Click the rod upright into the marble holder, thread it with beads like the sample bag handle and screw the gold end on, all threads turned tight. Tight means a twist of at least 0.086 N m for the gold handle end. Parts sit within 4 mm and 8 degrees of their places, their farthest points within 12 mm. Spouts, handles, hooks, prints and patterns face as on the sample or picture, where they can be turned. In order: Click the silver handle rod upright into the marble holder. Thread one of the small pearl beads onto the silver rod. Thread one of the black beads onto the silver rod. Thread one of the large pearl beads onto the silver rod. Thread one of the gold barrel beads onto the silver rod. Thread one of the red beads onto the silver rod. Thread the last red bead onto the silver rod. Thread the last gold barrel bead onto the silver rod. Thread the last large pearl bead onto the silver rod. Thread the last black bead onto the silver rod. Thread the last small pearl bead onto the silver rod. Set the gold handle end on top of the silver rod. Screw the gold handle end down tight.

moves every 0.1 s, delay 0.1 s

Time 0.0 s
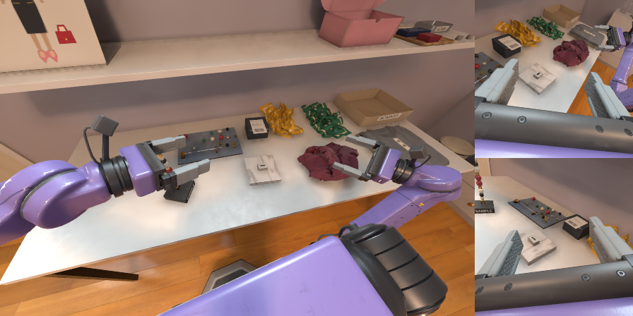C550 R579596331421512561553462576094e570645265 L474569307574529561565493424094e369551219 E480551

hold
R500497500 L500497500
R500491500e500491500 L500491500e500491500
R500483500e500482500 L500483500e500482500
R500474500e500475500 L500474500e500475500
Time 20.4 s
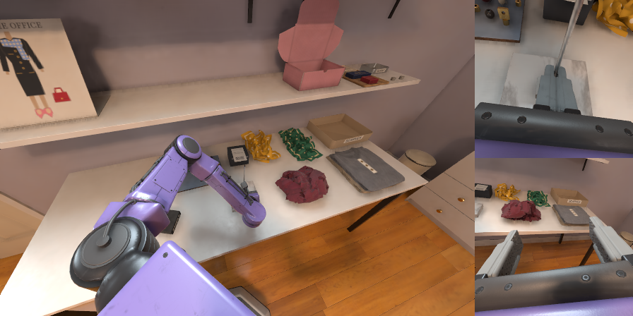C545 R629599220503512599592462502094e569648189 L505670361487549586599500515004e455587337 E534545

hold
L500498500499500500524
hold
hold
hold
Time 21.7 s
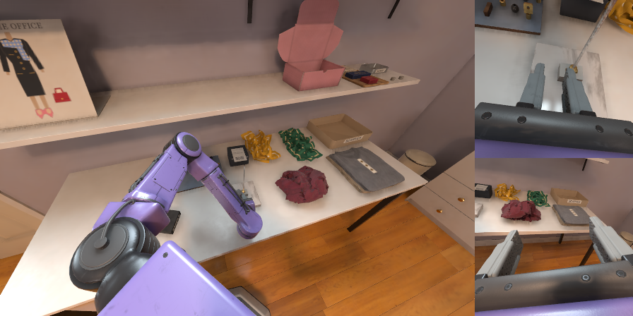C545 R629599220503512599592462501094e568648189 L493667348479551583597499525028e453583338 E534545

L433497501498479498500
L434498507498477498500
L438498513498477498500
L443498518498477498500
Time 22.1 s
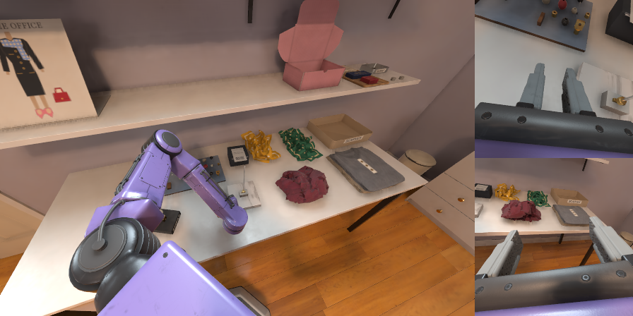C545 R629599220503512599592462502094e569648189 L473667349462554575589498546028e441582338 E534545

L446499522498477498500
L449499525498477498500
L452499527498477498500
L454499529498477498500
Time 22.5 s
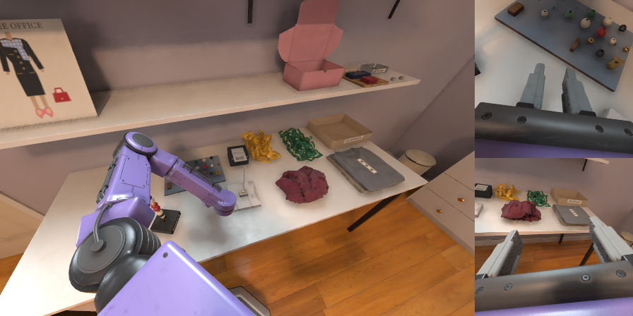C545 R629599220503512599592462502094e569648189 L454666357444557561572497569028e423581333 E534545

L456499531498478498500
L457499533498478498500
L459499534498478498500
L461499536498477498500
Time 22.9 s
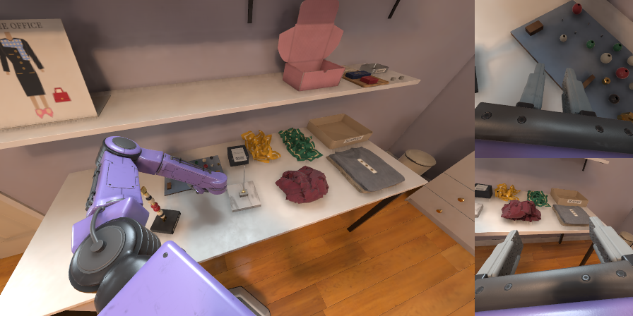C545 R629599220503512599592462502094e569648189 L438666369432560542550498586028e413581329 E534545

L462501536498477498500
L462504537498478497500
L463511534499480497500
L465520530499482498500
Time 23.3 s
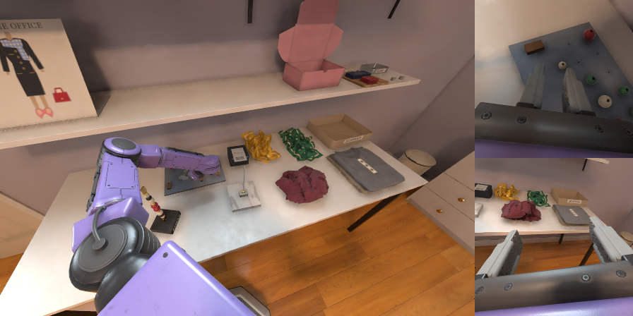C545 R629599220503512599592462501094e569648189 L424667381425563519524499597028e413582329 E534545

L470529522499487499500
L478535514500493499500
L486533507500497499500
L493526502
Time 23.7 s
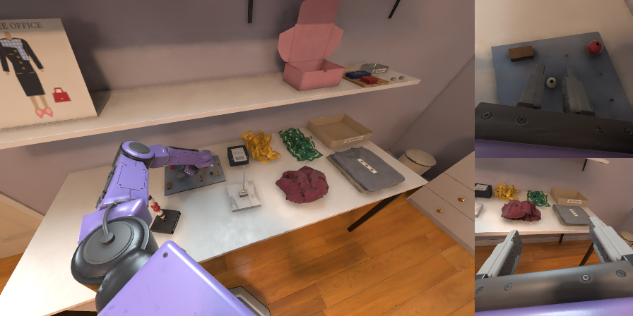C545 R629599220503512599592462502094e569648189 L414677389424564507509500600028e419587331 E534545

L498516500
L500508499
hold
hold
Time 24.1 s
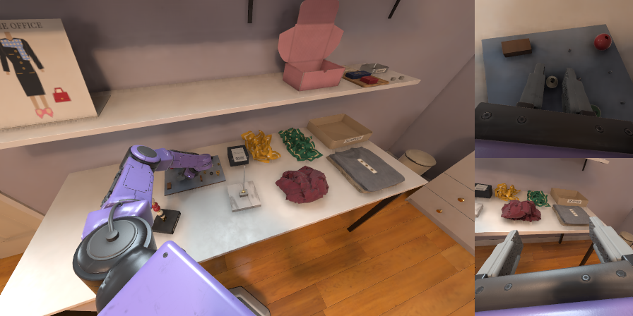C545 R629599220503512599592462501094e569648189 L413683389424564506509500600028e422592332 E534545

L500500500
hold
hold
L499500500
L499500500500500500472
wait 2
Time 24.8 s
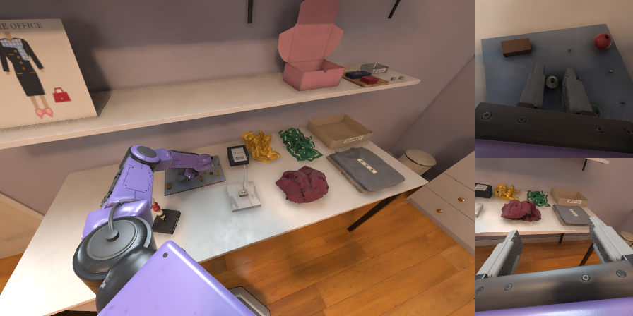C545 R629599220503512599592462501094e569648189 L413683389424565507509500600023e422592332 E534545

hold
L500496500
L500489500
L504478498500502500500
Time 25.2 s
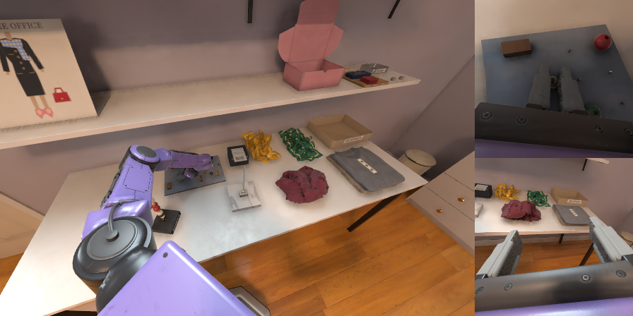C545 R629599220503512599592462501094e569648189 L413682389424565507509500600015e422592332 E534545

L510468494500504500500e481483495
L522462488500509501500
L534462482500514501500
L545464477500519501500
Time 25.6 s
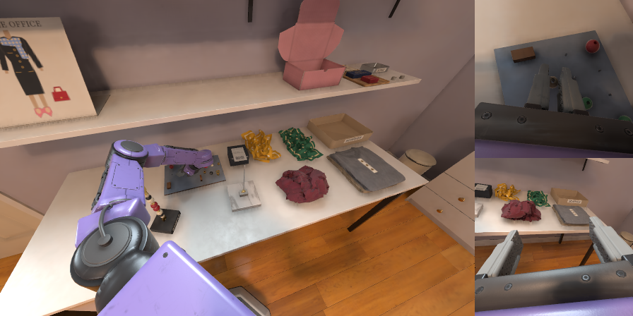C545 R629598220503512599592462501094e569647189 L418670387425565512516500599017e416585330 E534545

L551466474500521500500
L553467473500521500500
L553467473500522500500
L553467473500522501500
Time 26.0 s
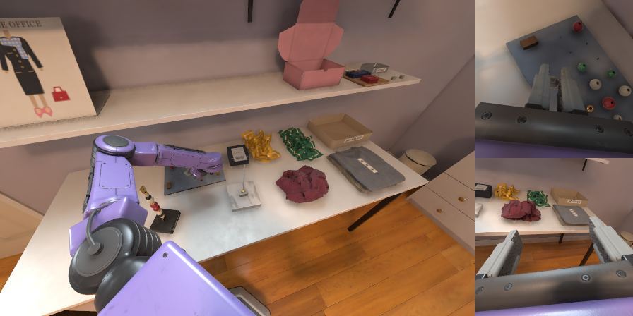C545 R629598220503512599592462501094e569648189 L435658378430565531540499591015e411579328 E534545

L553466474500522501500
L554466473499522501500
L554466473499522500500
L554467473500522500500
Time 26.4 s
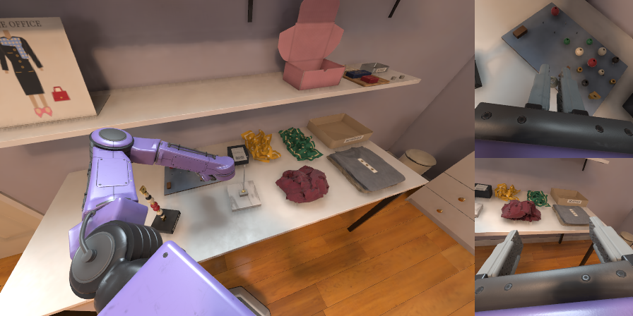C545 R629598220503512599592462501094e569648189 L454646368441564549564500577015e412573328 E534545

L554467473500522500500
L555467472500522500500e525483509
L555467472500522501500
L556468475500522500500
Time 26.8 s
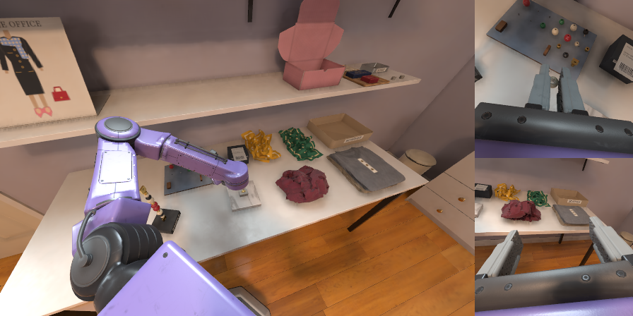C545 R629598220503512599592462501094e569648189 L473634358456564563582500557015e419567331 E534545

L557469479500521500500
L558472488500520500500
L558477499500518500500
L551484508499514500500
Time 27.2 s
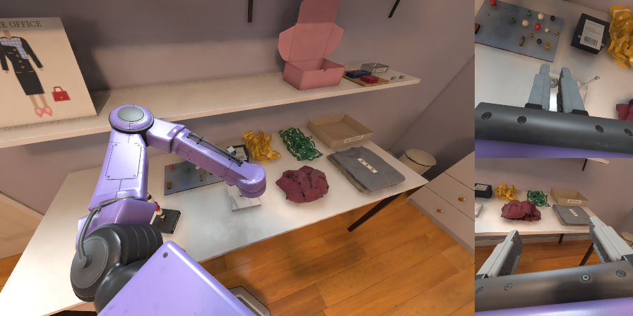C545 R629598220503512599592462501094e569648189 L493623352473564572594500535015e431560334 E534545

L538491513499509499500
L523496512500505499500
hold
L503500503500501500500
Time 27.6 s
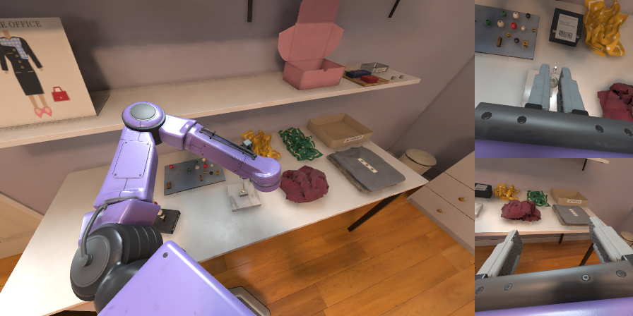C545 R629598220503512599592462501094e569648189 L506620355481564574597500525015e439559335 E534545

hold
hold
hold
L498500506
L496500512
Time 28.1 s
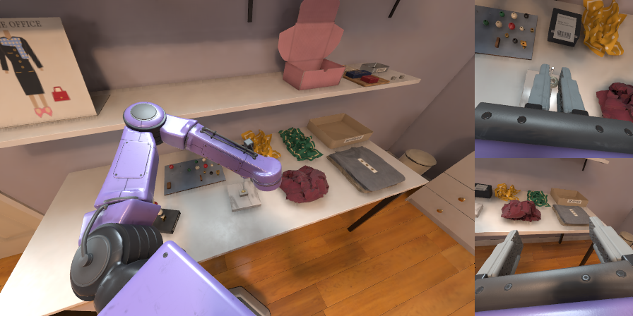C545 R629598220503512599592462501094e569648189 L507620356481564574597500524015e439559335 E534545

L494501517
L494502517
L496504512
L498506506
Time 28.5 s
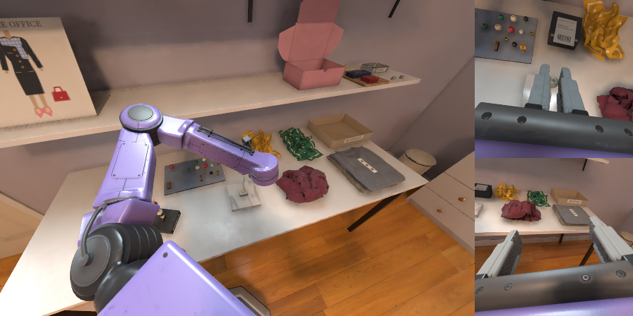C545 R629598220503512599592462501094e569648189 L505620361481564574597500524015e437560335 E534545

L500510501
L500515500
L500526500
L500537500
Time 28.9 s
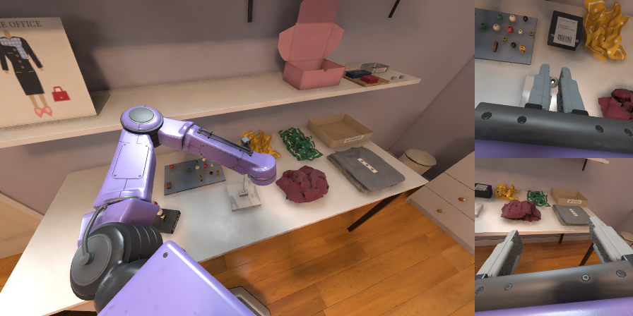C545 R629598220503512599592462501094e569648189 L505624362481564574597500524015e436562336 E534545

L500546500
L500549500
L500551499
L500551499
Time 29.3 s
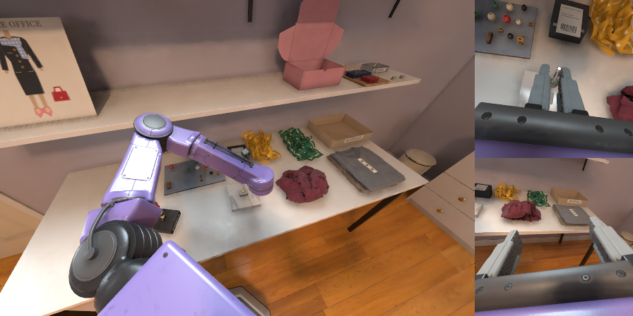C545 R629598220503512599592462501094e569648189 L505638362481564574597500525015e440569337 E534545

L500551499
L499550500
L500547500
L500542500
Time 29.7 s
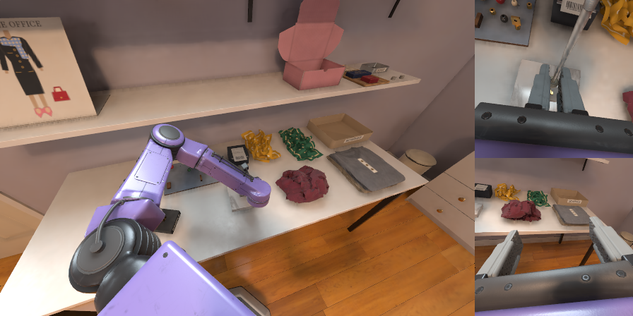C545 R629598220503512599592462501094e569648189 L505656362481564574597500525015e445578338 E534545

L500531499
L500520499
L500510499
L500504500500500500517
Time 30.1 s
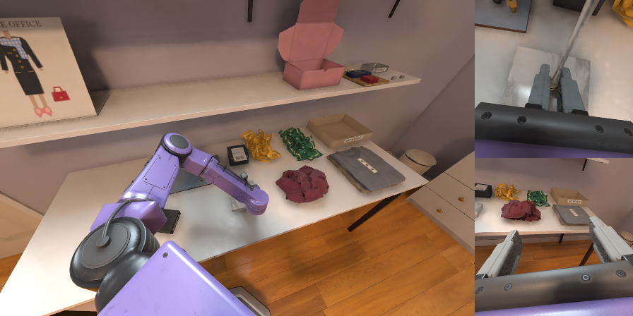C545 R629598220503512599592462502094e569648189 L505669362481564574597500524015e448585338 E534545

hold
hold
hold
hold
hold
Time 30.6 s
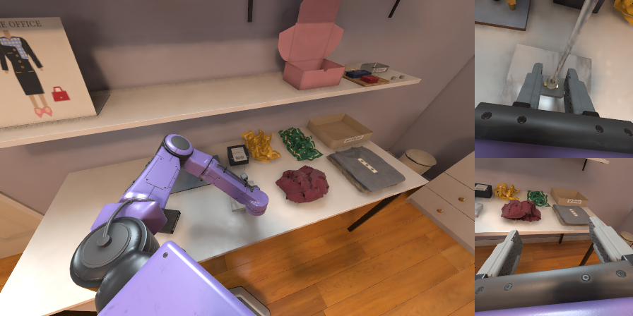C545 R629598220503512599592462501094e569648189 L505670362481564574597500524032e448586338 E534545

L500498492
L499497484
L496495474
L489494470e497498500
L474495478500499500500
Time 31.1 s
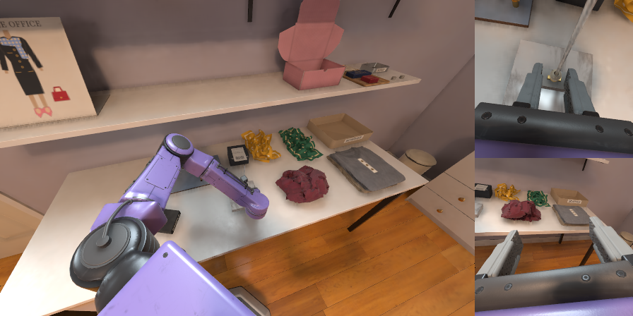C545 R629598220503512599592462501094e569648189 L504669357481564574597500524032e449585338 E534545

L458496492500498500500
L446497508500497500500
L441497520499496500500
L442498531499495500500
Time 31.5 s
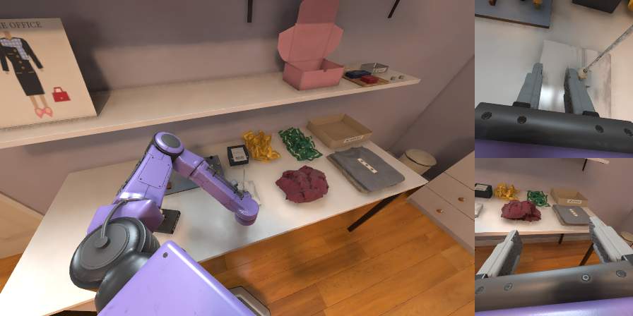C545 R629598220503512599592462501094e569648189 L492667353480564574597500526032e439584337 E534545

L446497539499495500500
L452498546500495500500
L459497552500495500500
L466498557500494500500
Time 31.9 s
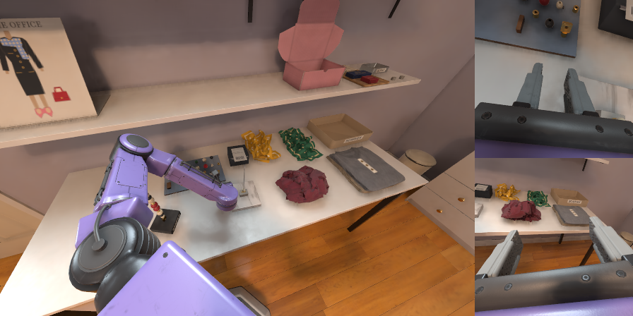C545 R629598220503512599592462502094e569648189 L473666366476565572595500531032e418581331 E534545

L472498561500494500500
L478498564499494499500
L483498565499495499500
L488497566499495499500
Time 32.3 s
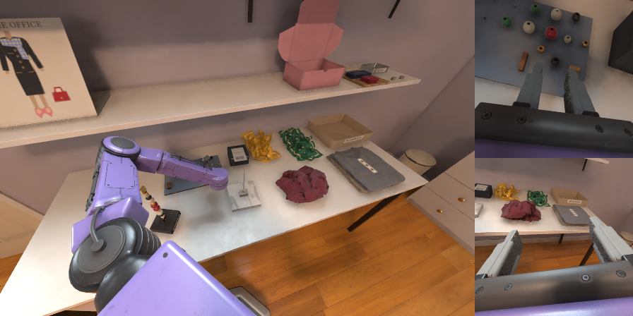C545 R629598220503512599592462501094e569648189 L462666387471566570592500538032e413581329 E534545

L491498566500495500500
L494501566500495500500
L495505564500495500500
L495514557500496499500
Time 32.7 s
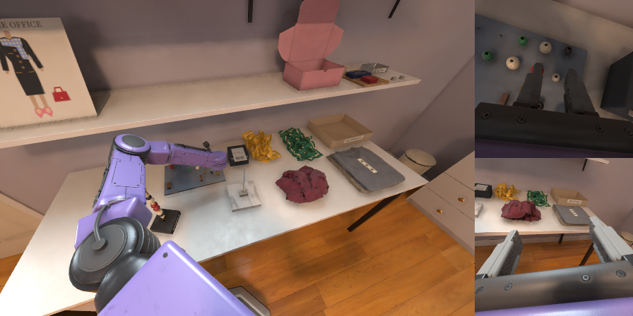C545 R629598220503512599592462501094e569648189 L458666411467566567590500544032e421582332 E534545

L495523549500497499500
L495532535
L496536522
L498532511500500500500
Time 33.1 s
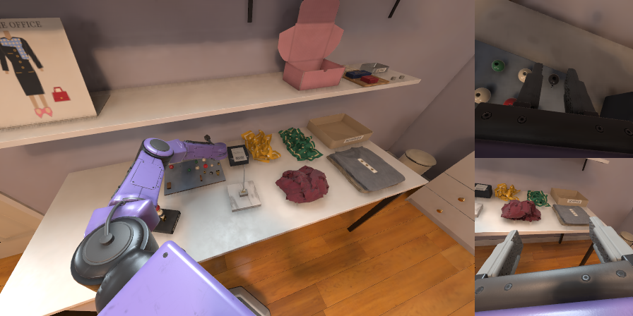C545 R629598220503512599592462501094e569648189 L455673429464567565588500548032e435589336 E534545

L501523504
L502513501
hold
L501502499
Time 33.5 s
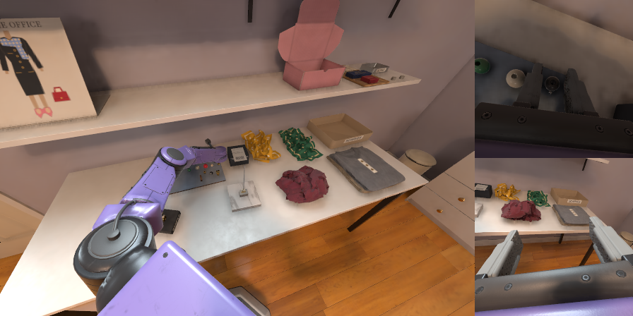C545 R629598220503512599592462502094e569648189 L454682432464567565587500549032e442597335 E534545

hold
hold
L500500499
L501500499500500500468
hold
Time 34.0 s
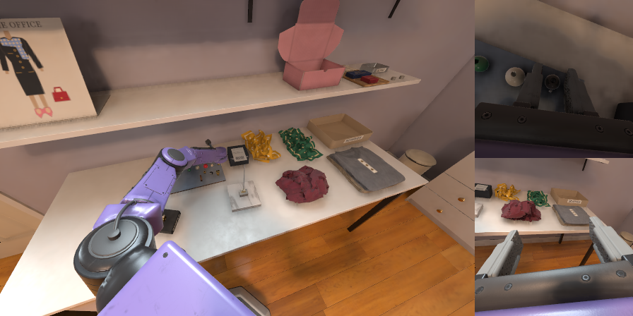C545 R629598220503512599592462501094e569648189 L455682432464567565588500548028e442597335 E534545

hold
L500500499
L500499499
L500493499
L500484498
